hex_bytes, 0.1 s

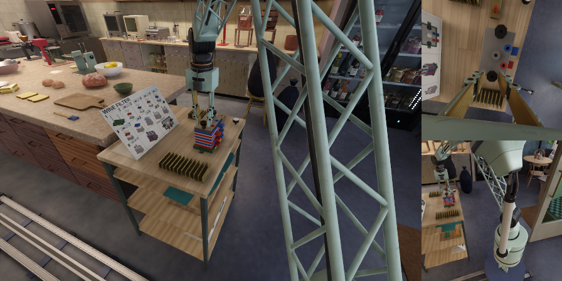R -35 440 750, 0 100 1, 94 0 -35, 42. Base. Head -16 37. Camera 1465, 0 60 80, 100 0 0

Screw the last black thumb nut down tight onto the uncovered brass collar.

8008008007FF8016B7DBA800800800800800
